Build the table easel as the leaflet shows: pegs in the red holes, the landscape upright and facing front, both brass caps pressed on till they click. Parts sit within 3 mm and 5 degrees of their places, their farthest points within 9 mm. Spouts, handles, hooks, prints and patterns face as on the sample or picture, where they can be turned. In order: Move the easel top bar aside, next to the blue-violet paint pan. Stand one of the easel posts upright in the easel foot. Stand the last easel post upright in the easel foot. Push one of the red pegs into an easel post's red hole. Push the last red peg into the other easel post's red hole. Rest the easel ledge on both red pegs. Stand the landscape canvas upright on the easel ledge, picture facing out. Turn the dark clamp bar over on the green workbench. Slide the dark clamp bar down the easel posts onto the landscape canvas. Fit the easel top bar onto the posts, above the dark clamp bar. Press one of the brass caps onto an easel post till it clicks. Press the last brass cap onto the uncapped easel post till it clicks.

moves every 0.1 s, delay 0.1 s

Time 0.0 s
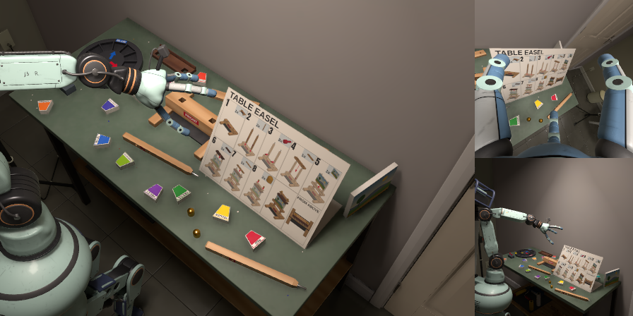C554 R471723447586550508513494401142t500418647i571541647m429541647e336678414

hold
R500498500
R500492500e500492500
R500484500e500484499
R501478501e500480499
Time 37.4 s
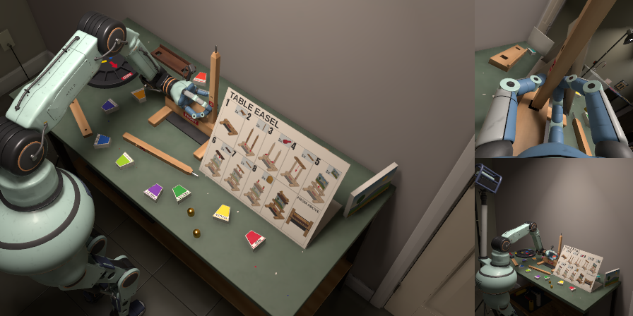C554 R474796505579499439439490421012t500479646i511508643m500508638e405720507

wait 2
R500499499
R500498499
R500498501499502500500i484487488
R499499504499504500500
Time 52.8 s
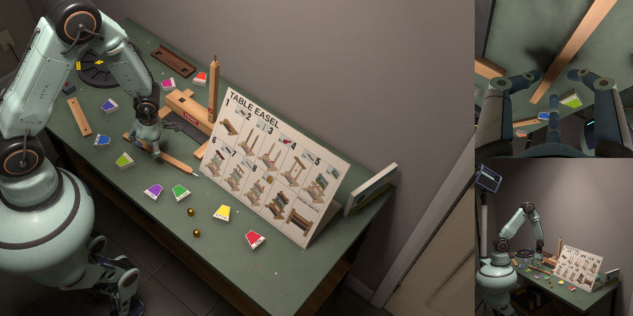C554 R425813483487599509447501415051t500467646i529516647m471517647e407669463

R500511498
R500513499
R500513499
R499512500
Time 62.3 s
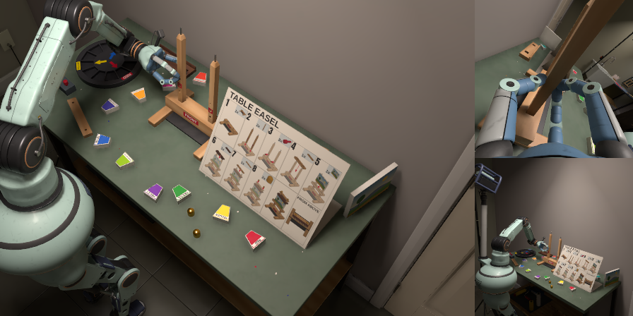C554 R448785531581512443444490418013t500479646i507509642m495509641e384710513

R500509499
R500509499
R499508499t500519491i489488491
R499508499
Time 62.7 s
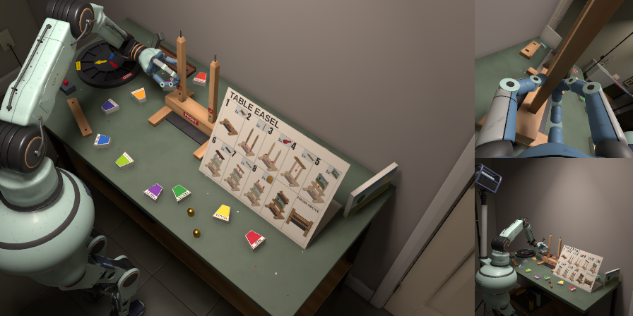C554 R448787531581512443444490418013t500479646i507509642m495509641e384712513

R500508499
R500508499
R500508499
R499509499
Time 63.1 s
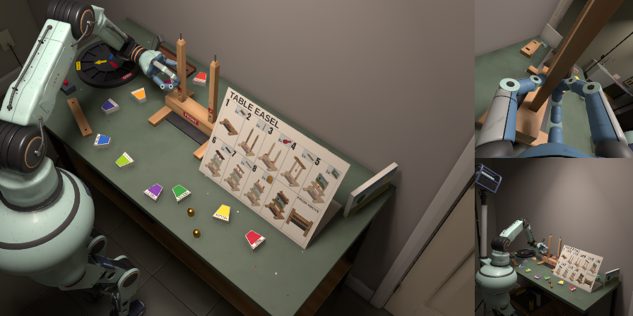C554 R448789530581512443444490418013t500479646i507509642m495509641e384713514

R499510498
R500507499i490489492m505489495
hold
hold
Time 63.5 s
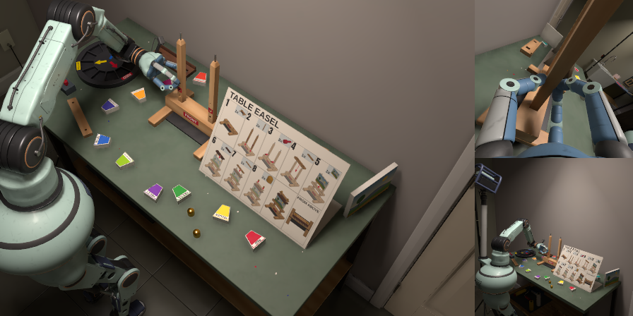C554 R448791530581512443444490418012t500479646i507509641m498509640e384715514

R500502499
R500500499500500500500t500518491i491490493m505490495
R500499500
hold
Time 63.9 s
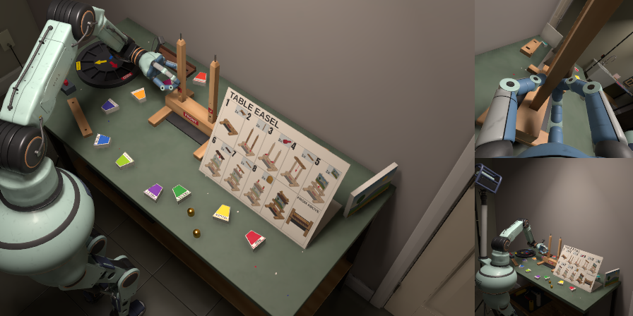C554 R448791530581512443444490418013t500479646i507509642m497509640e384714514

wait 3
Rt500509496i495495496m503495497
Rt500499500i499500500m501500500
Rt500498500i502501500m498501500
Rt500496500i503502500m496502500
Rt500490500i511505502m486506503
Rt500488500i515506503m481508505
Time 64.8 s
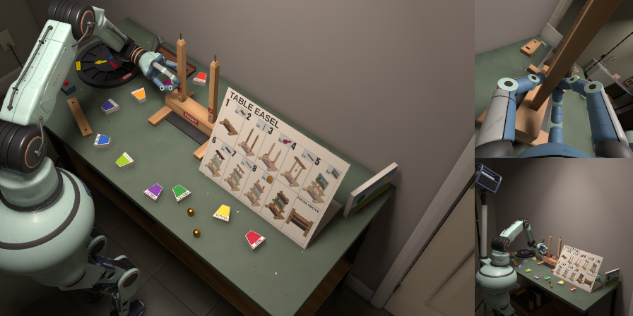C554 R448791530581512443444490418018t500475646i510511642m495510640e384714514

Rt500493500i515505503m481505505
Ri511503502
Rt500501500m493501501
Rm496501501
